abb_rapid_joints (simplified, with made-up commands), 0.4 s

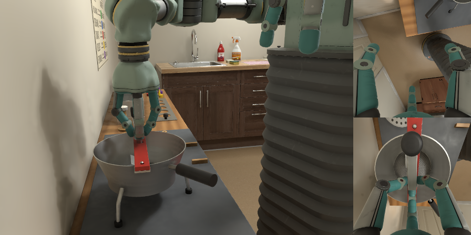R joints 90 3 -98 49 -120 105 61, 624 -43 168, -1 -5 -100, -67 74 -3, 13, tips 0 -15 146, 14 7 145, -12 7 145. L joints 118 44 -105 94 -108 115 -80, 504 266 353, 0 0 -100, 0 -100 0, 142, tips 0 82 147, 71 -41 147, -71 -41 147. Torso joints 471. Base. Camera 824 493 362, -46 -84 -28, -87 48 -3
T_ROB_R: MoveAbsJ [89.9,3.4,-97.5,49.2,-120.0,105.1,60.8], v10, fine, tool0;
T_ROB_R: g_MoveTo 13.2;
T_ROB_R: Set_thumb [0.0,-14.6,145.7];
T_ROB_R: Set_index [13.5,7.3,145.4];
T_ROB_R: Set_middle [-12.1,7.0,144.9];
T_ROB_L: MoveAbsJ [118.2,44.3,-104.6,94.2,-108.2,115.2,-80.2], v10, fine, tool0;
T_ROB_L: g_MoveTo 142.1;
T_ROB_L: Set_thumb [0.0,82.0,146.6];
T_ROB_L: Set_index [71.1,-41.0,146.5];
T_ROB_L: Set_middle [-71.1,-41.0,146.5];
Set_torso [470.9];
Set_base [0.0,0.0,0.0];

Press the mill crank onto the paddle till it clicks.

T_ROB_R: MoveAbsJ [87.8,2.7,-97.7,47.1,-120.2,103.3,60.4], v30, fine, tool0;
T_ROB_R: g_MoveTo 23.6;
T_ROB_R: Set_thumb [0.0,13.1,127.1];
T_ROB_R: Set_index [-20.1,-12.3,116.1];
T_ROB_R: Set_middle [19.7,-12.6,117.0];
T_ROB_L: MoveAbsJ [117.9,43.9,-104.8,93.4,-108.2,115.1,-80.7], v10, fine, tool0;
